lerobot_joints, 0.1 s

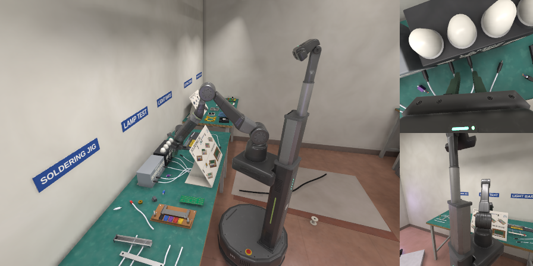R joints -38 58 84 -14 24 33, 578 302 860, 26 8 -96, 30 -96 0, 29. Torso joints 528. Base. Camera -454 1100 1666, 62 -65 -43, -73 -69 -1
{"j1.pos": -38.3, "j2.pos": 57.8, "j3.pos": 83.7, "j4.pos": -13.6, "j5.pos": 24.0, "j6.pos": 32.9, "grip.pos": 26, "t1.pos": 528.0, "forward.pos": 0.0, "left.pos": 0.0, "turn_left.pos": 0.0}

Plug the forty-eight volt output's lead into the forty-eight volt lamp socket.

{"j1.pos": -33.7, "j2.pos": 57.9, "j3.pos": 85.2, "j4.pos": -15.2, "j5.pos": 22.7, "j6.pos": 35.8, "grip.pos": 26, "t1.pos": 527.9, "forward.pos": 0.1, "left.pos": 0.1, "turn_left.pos": 0.0}
